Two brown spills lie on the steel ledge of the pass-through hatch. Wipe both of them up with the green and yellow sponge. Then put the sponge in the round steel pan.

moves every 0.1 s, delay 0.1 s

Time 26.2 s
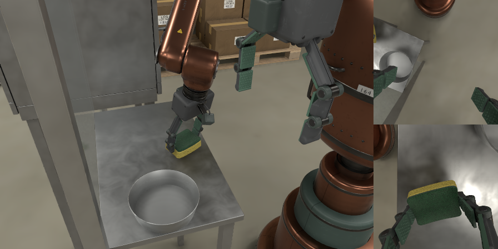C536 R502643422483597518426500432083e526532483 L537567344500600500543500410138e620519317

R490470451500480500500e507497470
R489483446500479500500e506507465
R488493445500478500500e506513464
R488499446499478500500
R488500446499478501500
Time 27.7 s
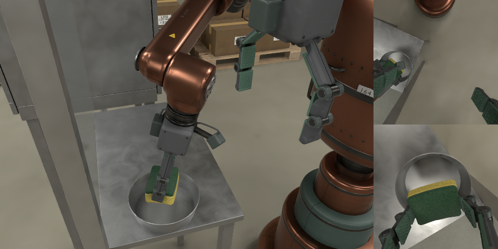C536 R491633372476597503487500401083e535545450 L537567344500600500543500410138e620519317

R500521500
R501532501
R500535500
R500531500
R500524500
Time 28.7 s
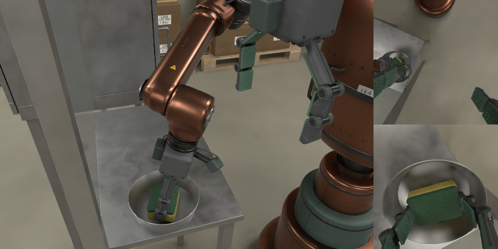C536 R491648372476597503487500401083e535554448 L537567344500600500543500410138e620519317

hold
R500499500
R500496500
R500485500
R500473501
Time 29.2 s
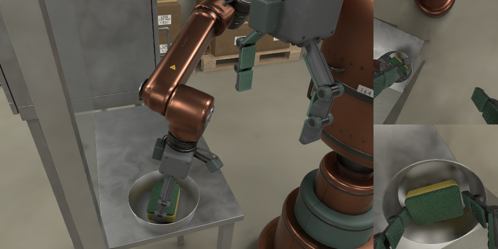C536 R491648372476597503487500401102e535554448 L537568344500600500543500410138e620519317

R500456501
R501446500
R500447500
R501459500
R501477501
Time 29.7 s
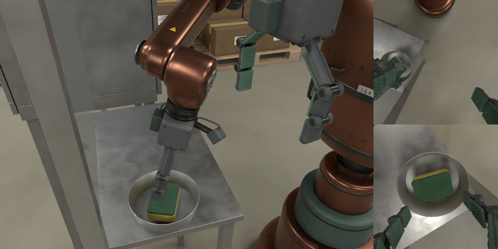C536 R491628373476597503487499401102e534543450 L537567344500600500543500410138e620519317

R500490500
hold
R500499500
hold
hold
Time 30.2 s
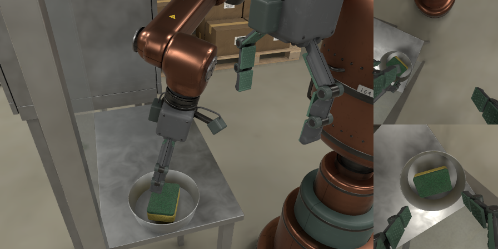C536 R491624372476597503487500401102e535540451 L537568344500600500543500410138e620519317

hold
hold
hold
hold
hold
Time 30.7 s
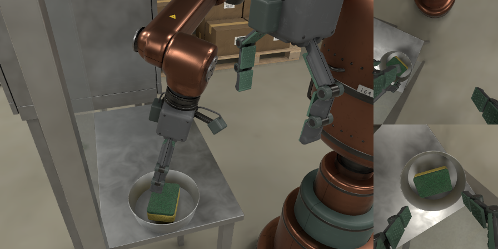C536 R491624372476597503487500401102e535540451 L537567344500600500543500410138e620519317

hold
hold
hold
hold
hold
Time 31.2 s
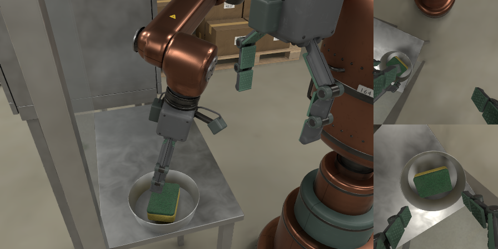C536 R491624372476597503487500401102e535540451 L537567344500600500543500410138e620519317

hold
hold
hold
hold
hold
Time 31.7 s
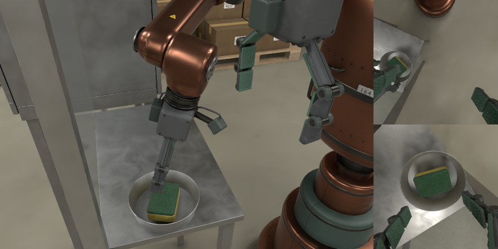C536 R491624372476597503487500401102e535540451 L537567344500600500543500410138e620519317

done
